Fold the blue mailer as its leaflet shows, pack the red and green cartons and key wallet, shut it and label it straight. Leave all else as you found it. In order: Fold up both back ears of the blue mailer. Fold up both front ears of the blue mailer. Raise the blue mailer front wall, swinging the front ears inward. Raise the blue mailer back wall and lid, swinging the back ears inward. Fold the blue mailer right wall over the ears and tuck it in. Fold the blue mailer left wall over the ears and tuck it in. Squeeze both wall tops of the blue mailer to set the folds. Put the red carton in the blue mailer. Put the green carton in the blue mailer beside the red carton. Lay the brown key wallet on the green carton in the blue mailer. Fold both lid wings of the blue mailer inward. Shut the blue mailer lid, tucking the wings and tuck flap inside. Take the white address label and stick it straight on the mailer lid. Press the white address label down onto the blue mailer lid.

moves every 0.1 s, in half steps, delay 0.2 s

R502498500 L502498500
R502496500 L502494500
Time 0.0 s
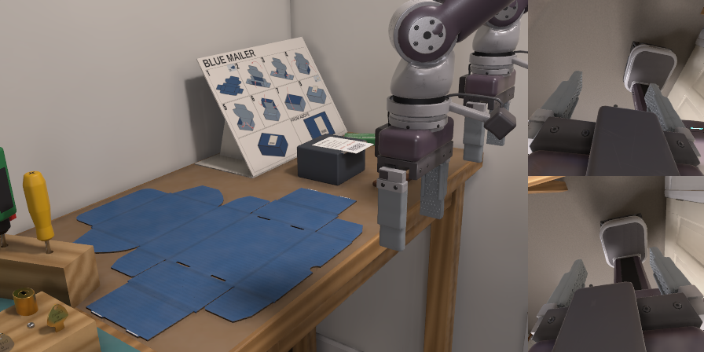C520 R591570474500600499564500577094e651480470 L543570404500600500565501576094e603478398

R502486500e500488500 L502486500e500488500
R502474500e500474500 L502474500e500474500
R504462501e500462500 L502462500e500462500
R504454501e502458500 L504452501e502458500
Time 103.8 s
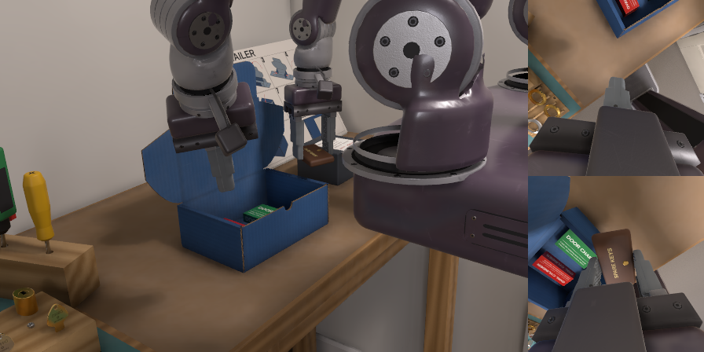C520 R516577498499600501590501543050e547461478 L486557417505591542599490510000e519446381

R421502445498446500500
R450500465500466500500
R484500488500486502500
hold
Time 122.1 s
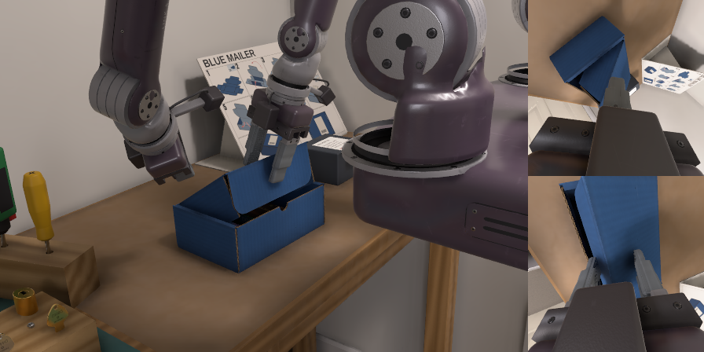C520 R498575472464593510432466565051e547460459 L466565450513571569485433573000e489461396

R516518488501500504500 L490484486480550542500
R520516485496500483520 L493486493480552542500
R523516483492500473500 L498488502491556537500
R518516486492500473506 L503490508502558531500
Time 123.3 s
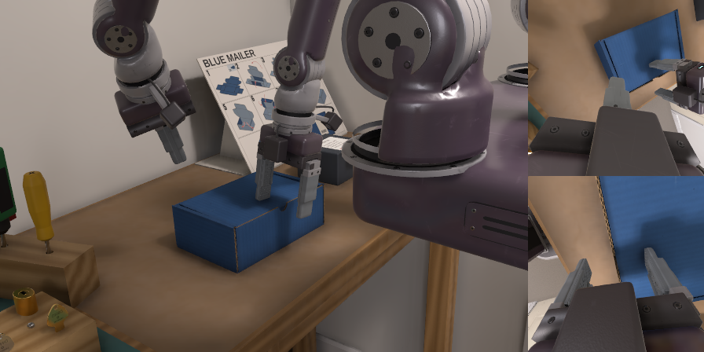C520 R505588466484599498427489567080e542468459 L467559454515588545597478511000e497457402

R510460514498500498460 L510498517504538517500
R525446528500500500462
R532440533500500500500
R532442533
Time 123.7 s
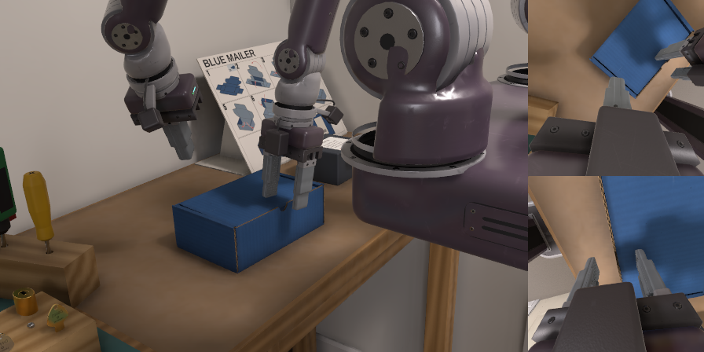C520 R507582468486599497427491567033e547462461 L468560459516589542597493477000e498459404

R521464521
R509486507
hold
hold
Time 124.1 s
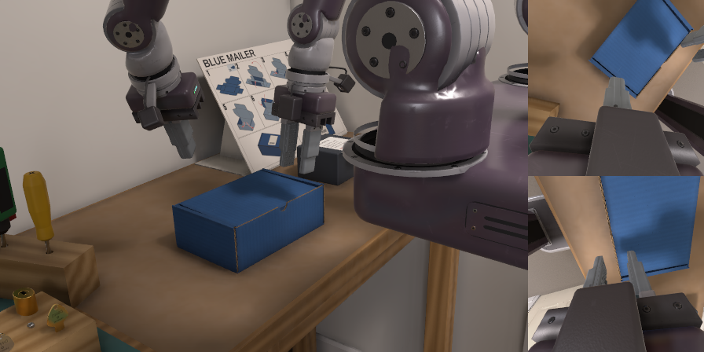C520 R512573473486599497427491567033e553456462 L469560459516589542597493477000e498459404

R481480518506500499500
R463460535510500499500
R467460546510500499500
R483470554510500501500
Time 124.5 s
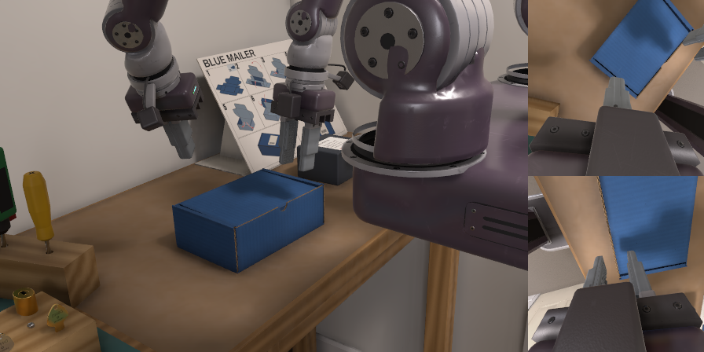C520 R509570476486599500427490567033e553455462 L469560459516589542597493478000e498459404

R504482561513500508500
R523492566516500518500
R540496576524500532500
R549496581535500541500
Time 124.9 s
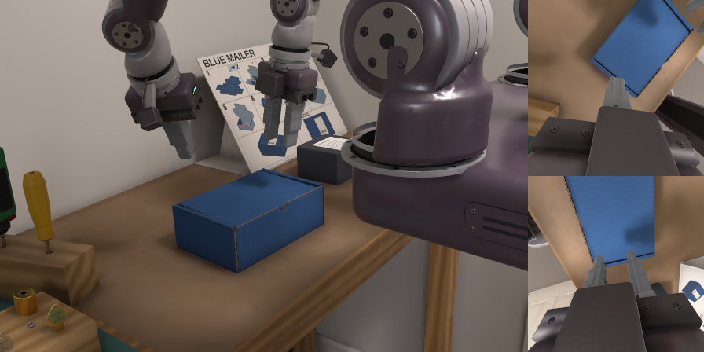C520 R506564488482598508427482566033e556453466 L468560459516589542597493478000e498459404

R559498585543500542500
R568498590547502537500
R579498587545504526500
R586502580540504518500
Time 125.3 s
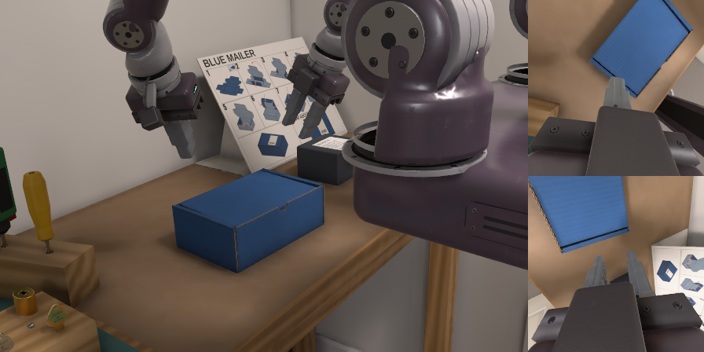C520 R517564506456584532437446556033e566454471 L469559459516589542597493478000e498459404

R594510569532502518500
R601516556523500521500
R605522543517498524500
R607524531515496526500
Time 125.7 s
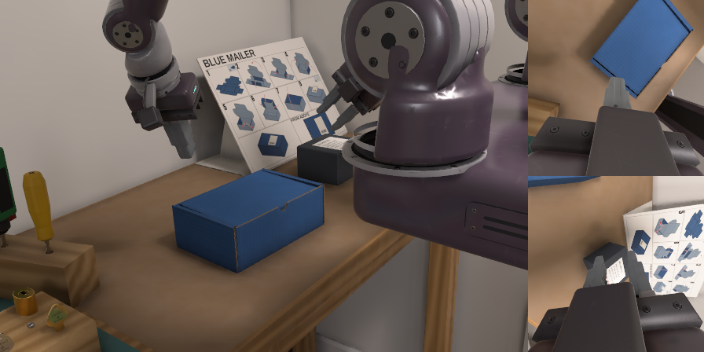C520 R535566523445566552448425540033e577462484 L469560459516589542597493478000e498459404

R608526521514496528500
R601526512514496528500
R562516502510498517500
R522504499
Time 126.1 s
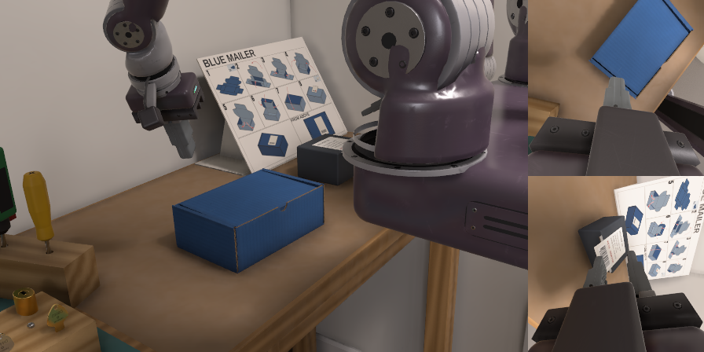C520 R558572529432548556463412530033e602478498 L469560459516589542597493478000e498459404

hold
hold
hold
hold
